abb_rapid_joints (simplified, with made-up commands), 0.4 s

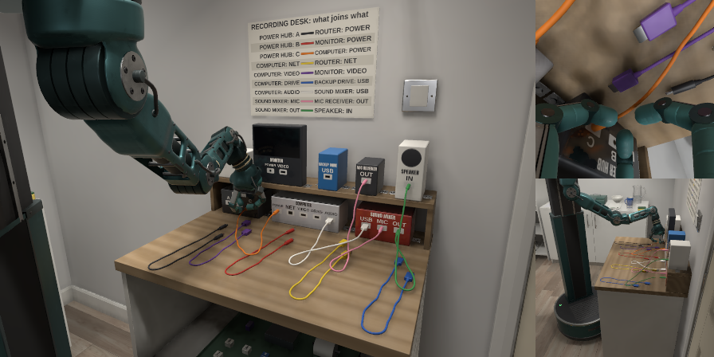R joints -70 49 56 -30 -87 -97, 317 554 48, -9 25 -96, -97 18 14, 21, tips 0 -18 137, 18 10 138, -16 9 137. Torso joints 611. Base. Camera 213 -501 430, 17 95 -26, 98 -18 -2
MoveAbsJ [-69.6,48.7,56.2,-29.6,-87.3,-97.4], v10, fine, tool0;
g_MoveTo 21.1;
Set_thumb [0.0,-17.5,136.7];
Set_index [18.1,10.4,137.6];
Set_middle [-15.6,9.0,137.1];
Set_torso [610.8];
Set_base [0.0,0.0,0.0];

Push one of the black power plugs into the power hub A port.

MoveAbsJ [-69.8,40.3,74.4,-29.8,-96.0,-102.2], v200, fine, tool0;
g_MoveTo 19.2;
Set_thumb [0.0,-18.0,136.6];
Set_index [15.4,8.6,136.5];
Set_middle [-15.6,9.0,136.1];
